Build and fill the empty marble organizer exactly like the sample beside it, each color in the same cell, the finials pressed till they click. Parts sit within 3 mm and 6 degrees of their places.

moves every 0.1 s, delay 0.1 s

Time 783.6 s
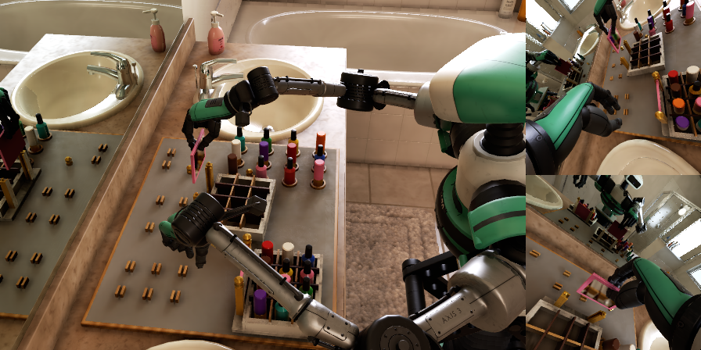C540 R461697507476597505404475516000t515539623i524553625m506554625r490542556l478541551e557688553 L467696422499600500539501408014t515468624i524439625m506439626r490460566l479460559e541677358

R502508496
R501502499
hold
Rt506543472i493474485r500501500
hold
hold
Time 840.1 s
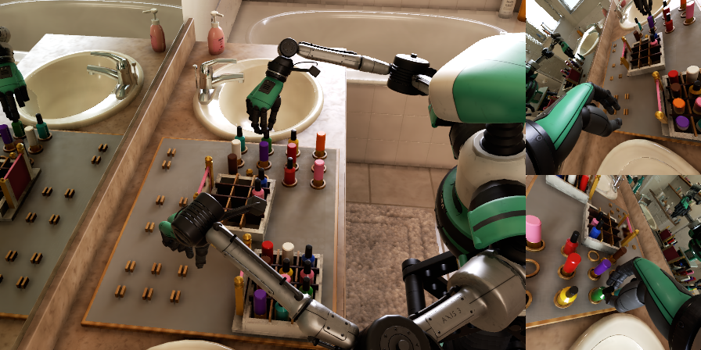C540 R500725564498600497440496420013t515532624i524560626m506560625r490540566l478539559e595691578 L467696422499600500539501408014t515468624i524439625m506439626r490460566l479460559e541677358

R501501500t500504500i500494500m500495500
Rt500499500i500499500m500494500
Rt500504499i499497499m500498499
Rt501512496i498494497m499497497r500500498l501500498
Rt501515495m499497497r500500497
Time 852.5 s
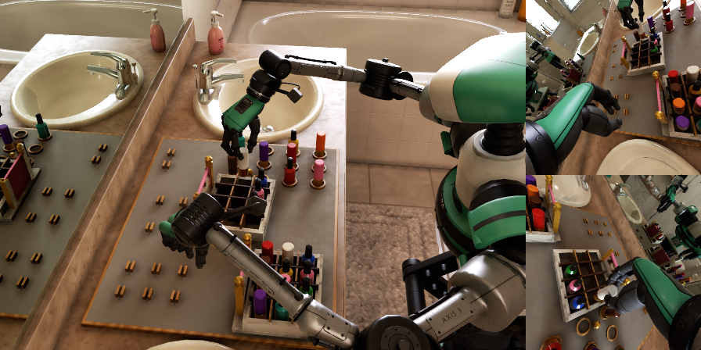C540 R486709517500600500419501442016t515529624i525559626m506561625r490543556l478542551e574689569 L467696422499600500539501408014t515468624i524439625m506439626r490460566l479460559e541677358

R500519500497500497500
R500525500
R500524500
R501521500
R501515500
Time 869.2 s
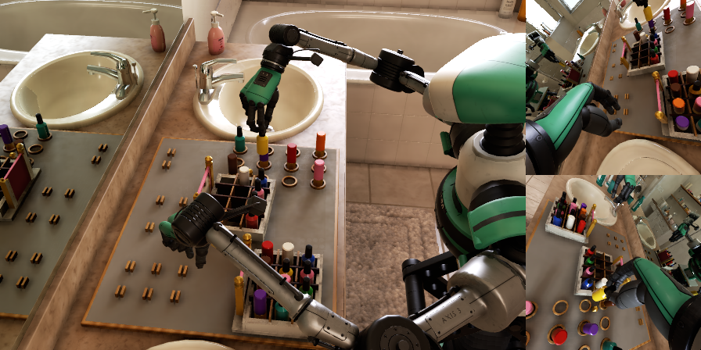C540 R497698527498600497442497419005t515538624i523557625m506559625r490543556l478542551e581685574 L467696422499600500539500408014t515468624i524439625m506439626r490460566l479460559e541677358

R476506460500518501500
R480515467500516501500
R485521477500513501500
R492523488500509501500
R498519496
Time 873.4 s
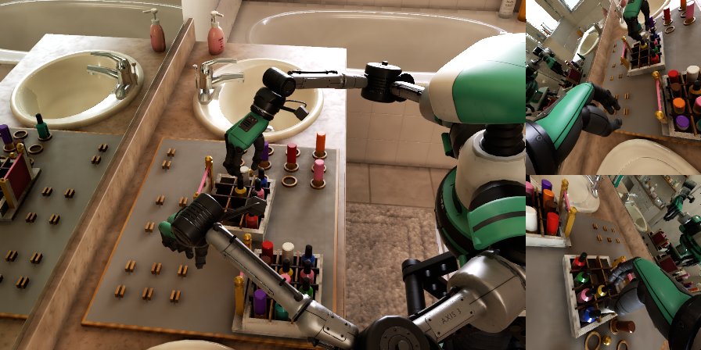C540 R489715509498600498425497434035t515522625i524572625m507572625r490540566l479539560e576691570 L467696421499600500539501408014t515468624i524439625m506439626r490460566l479460559e541677358

R533497514501482499500
R533498513500481499500
R533499513500481499500
R533499514501481499500
R533499514501482499500
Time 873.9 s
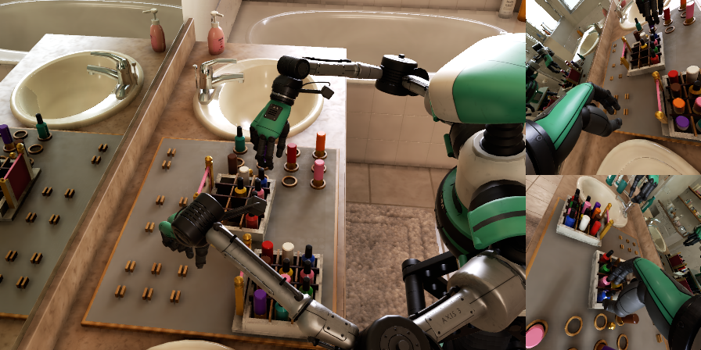C540 R506713516499600498450498413038t515520624i524573625m507573625r490540566l479539560e587689576 L467696422499600500539501408014t515468624i524439625m506439626r490460566l479460559e541677358

R533499514501482499500
R533500514501482499500
R533502513501481499500
R532503513501482499500
R530504513501483499500
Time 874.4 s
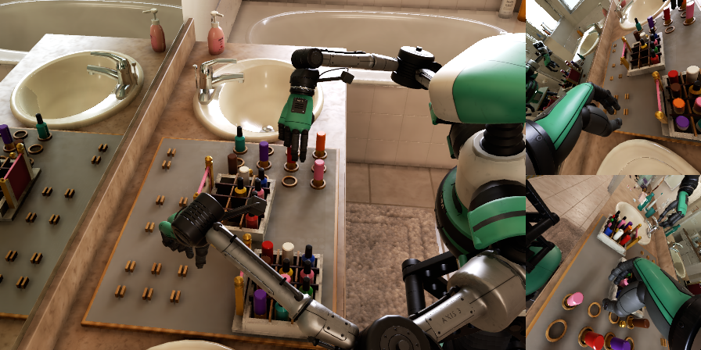C540 R523713523499600500480500402038t515520624i524573625m507573625r490540566l479539560e598686580 L467696422499600500539501408014t515468624i524439625m506439626r490460566l479460559e541677358

R524506510500486499500
R517508507500490499500
R508506503500495499500
R503502501
hold
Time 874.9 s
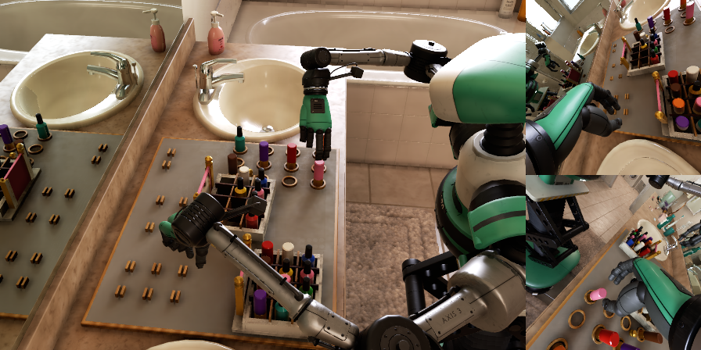C540 R534715528500600500502500400038t515520624i524573625m507573625r490540566l479539560e606683582 L467696422499600500539501408014t515468624i524439625m506439626r490460566l479460559e541677358

hold
hold
R500511500
R501521500500499500500t500504500i500498500m500498500
R501523500t500506500i500496500m500495500
R500518500t500506500
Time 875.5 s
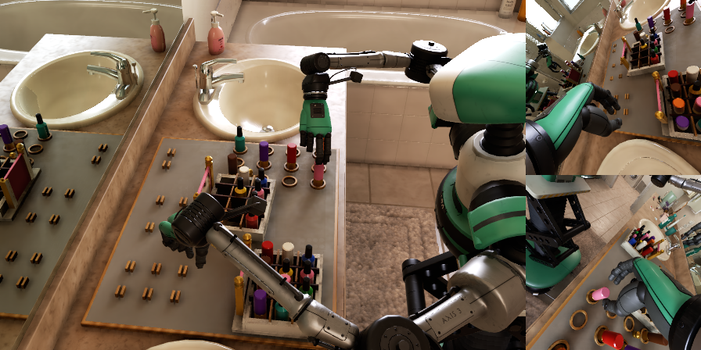C540 R534720528501600500502500400036t515521624i524573625m507573625r490540566l479539560e606683582 L467696422499600500539501408014t515468624i524439625m506439626r490460566l479460559e541677358

R500512500t500505500i500496500m500495500
R500508500t500504500i500497500m500495500
R500504500t499504500i500497500m500495500
Rt499504500i500497500m500495500
Rt500499500i500497501m500501500
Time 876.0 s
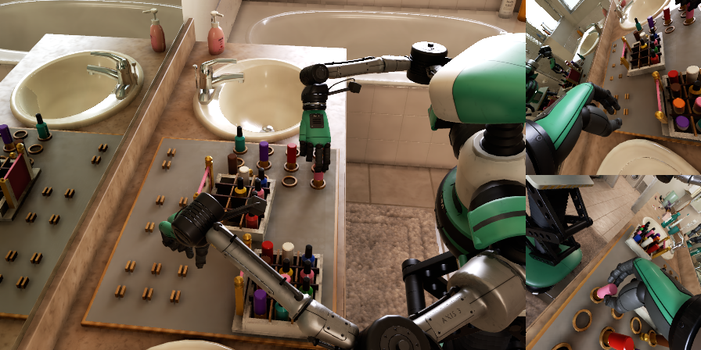C540 R534726528501600500503500400022t515529625i524567625m507565625r490540566l479539560e607684582 L467696422499600500539501408014t515468624i524439625m506439626r490460566l479460559e541677358

Ri500497501m500501500
Ri500495500
Ri500493500
Rt500503499i500498499m500499499
Rt501509498i499498499m500497499r500500499l500500499
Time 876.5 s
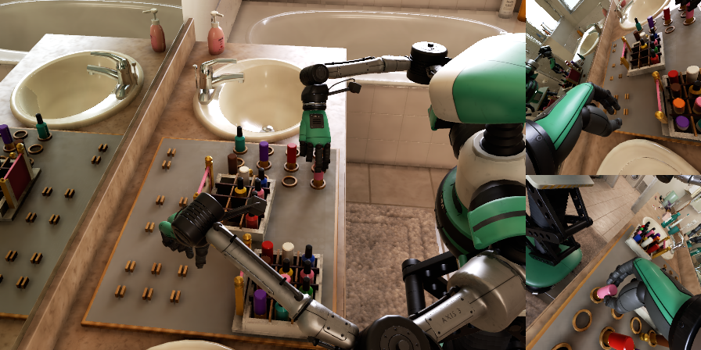C540 R534726528500600500503500400021t515527625i524562626m507565626r490540566l479539560e607684582 L467696422499600500539501408014t515468624i524439625m506439626r490460566l479460559e541677358

Rt501514497i499496498m499495498r500500497l500500497
Rt501514497i499493498m499494499
Rt501512497m500494498r500500497l501500497
Rt501511497r500500497
Rl501501498
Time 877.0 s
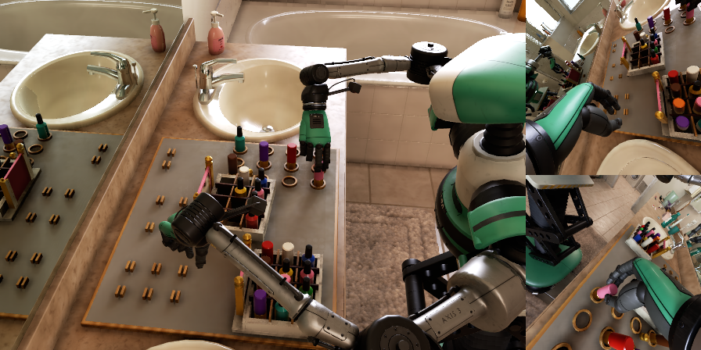C540 R534726528500600500503500400017t515530624i524562626m506564625r491540563l479539557e607684582 L467696422499600500539501408014t515468624i524439625m506439626r490460566l479460559e541677358

Rr500500497l500500498
R501498500
R501488500r499500497l500500498
R500476500e496495500
R497463498e490496499
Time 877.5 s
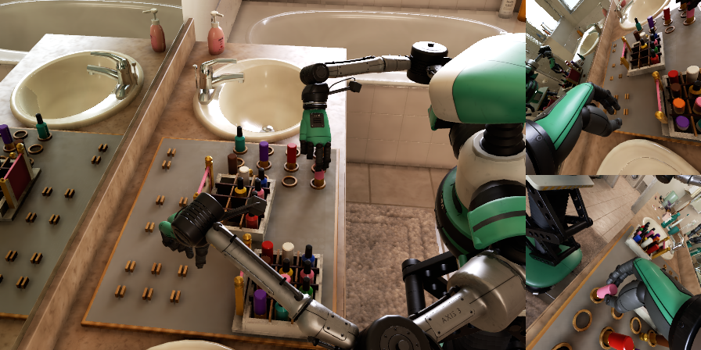C540 R534724528501600500503500400018t515530624i524562626m507563625r490540559l479539553e607684582 L467696422499600500539500408014t515468624i524439625m506439626r490460566l479460559e541677358

R494455496500499500500i498493498r500501499l500501499e482500497
R484455489500496500500e464507492
R473463483501493500500r500502499l500501499
R462477476501492499500t502513496i499492497l500501499
R455487472500492499500t502515495i499491497m499493497l500501499
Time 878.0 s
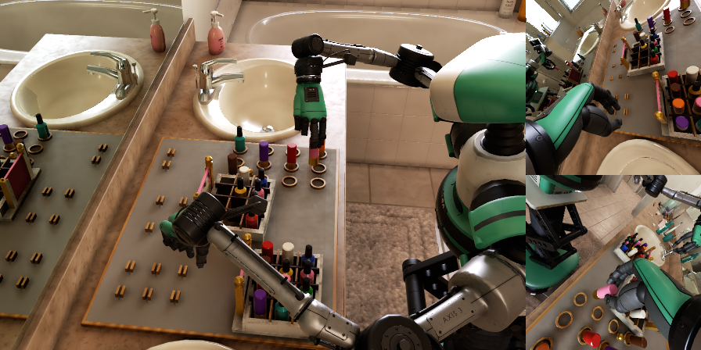C540 R528704524500600500508500400018t515530624i524562626m507563625r490541557l478541552e593685578 L467696422499600500539500408014t515468624i524439625m506439626r490460566l479460559e541677358

R453493470500492500500t502517495i499490497r500501499
R453494470500492501500
R453494470500492501500
R453494470500492501500m500493497
R452495471500491501500
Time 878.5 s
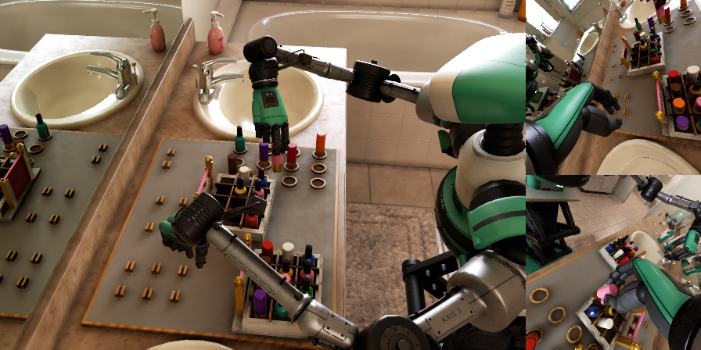C540 R504699509501600501523500403017t515530624i525562626m506563625r490543556l478542551e563686560 L467696422499600500539500408014t515468624i524439625m506439626r490460566l479460559e541677358

R454499472500492501500
R464512478500494501500
R476525485500496502500
R488528494500498502500e496505491
R495522499e500506500
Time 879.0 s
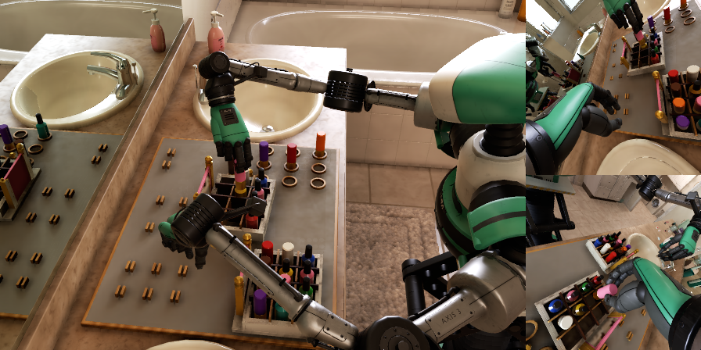C540 R484702496501600501535500406017t515530624i525562626m506563625r490543556l478542551e547679537 L467696421499600500539501408014t515468624i524439625m506439626r490460566l479460559e541677358

R499512501
Rt501511497i498493498m500495498
hold
hold
hold
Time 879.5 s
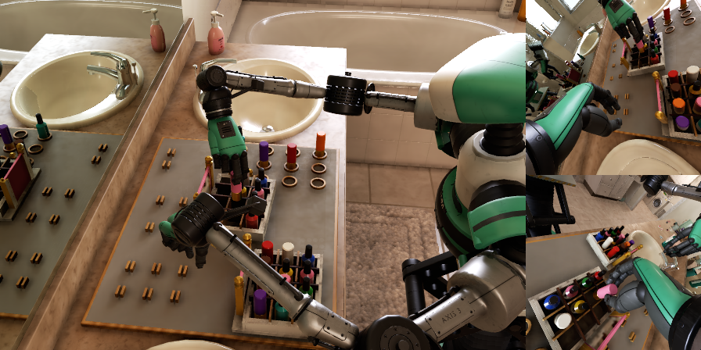C540 R482708496500600501535501406017t515530624i524562626m506563625r490543556l478542551e547681537 L467696422499600500539501408014t515468624i524439625m506439626r490460566l479460559e541677358

R500510501501500500500
R500520501
R500525501501500500500
R500524501
R501520500
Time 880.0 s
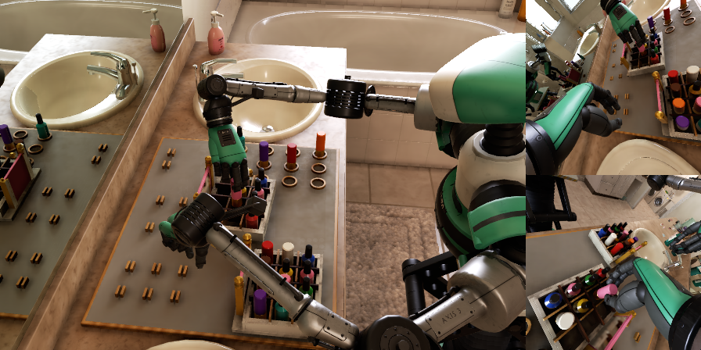C540 R482715496500600502535502406017t515530624i524562626m506563625r490543556l478542551e548684537 L467696422499600500539501408014t515468624i524439625m506439626r490460566l479460559e541677358

R501515500
R500509500
R500506500
R500504500
Rt501509498i499494498m500496499
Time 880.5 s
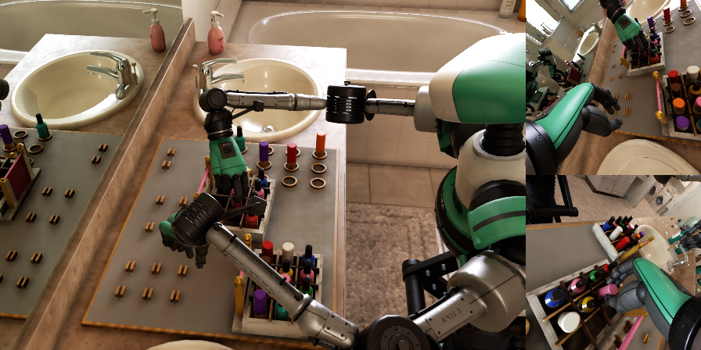C540 R482723496500600502535502406017t515530624i524562626m506563625r490543556l478542551e548688538 L467696422499600500539501408014t515468624i524439625m506439626r490460566l479460559e541677358

Rt500503499i500498499m500499499
Rt500499500i500501500m500501500
Rt500499500i500502500m500501500
Rt500499500i500502500m500502500
Rt500498500i500503500m500503500
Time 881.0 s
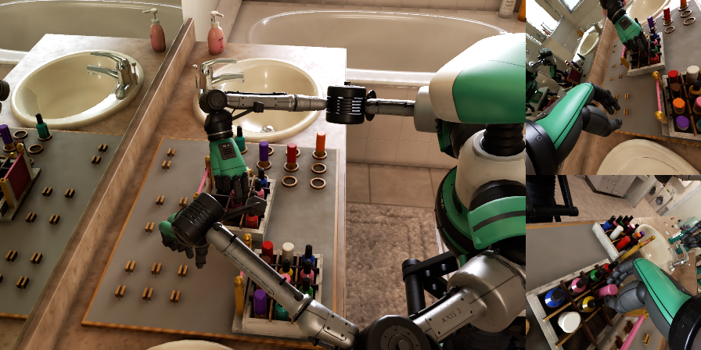C540 R482723496500600502535502406021t515528624i524564626m506564625r490543556l478542551e548688538 L467696422499600500539501408014t515468624i524439625m506439626r490460566l479460559e541677358

Rt500495500i500507500m500506500r500499502l500499501
Rr500497503
Rm500502501r500499505l501498505
Ri499501500r500499504l501499504
hold
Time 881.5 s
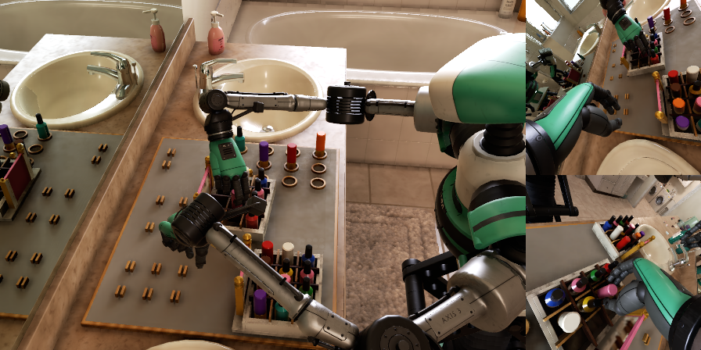C540 R482723496500600502535502406032t515523624i524571626m506570625r490541560l478540554e548688538 L467696422499600500539501408014t515468624i524439625m506439626r490460566l479460559e541677358

Rr500500502l500500502
Rm500501500r500500502
Rr500500502l500500502
Rr500500502
R501498500r500500502l500500502
R501489500r500500502
R500478502500501500500t500503500i500497500m500497500l501500502
R500471512500506500500t500504499i500498499m500498499l501500501
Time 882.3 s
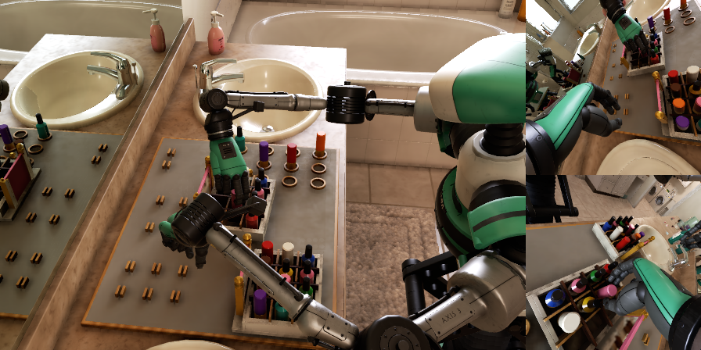C540 R482722496500600502535502406033t515523624i523571626m506571626r490540565l478539559e548688538 L467696422499600500539500408014t515468624i524439625m506439626r490460566l479460559e541677358

R500472524499511500500t501509498i500495499m500495498r500500498l501500499
R500480538498515500500t500502500i500499500m500499500r499500500l500499500e512493526
R501490547499517499500t500506499i500497500m500497500r500500499l500500499e516496529
R500497551499517499500t500497501i500501501m500501501r500500501l500500501e518500528
R500502550499517500500t500497501r500500501e518503526
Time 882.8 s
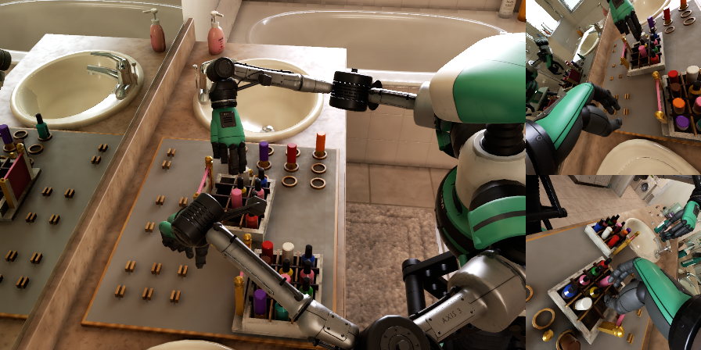C540 R482710511501600501516501401022t515530624i523567625m506567625r490540565l479539559e553684547 L467696422499600500539501408014t515468624i524439625m506439626r490460566l479460559e541676358

R500504550499517500500e519503524
R500504551499517500500e518501521
R500505551499517500500e517501518
R500505551499517501500e516500517
R500505550499517501500
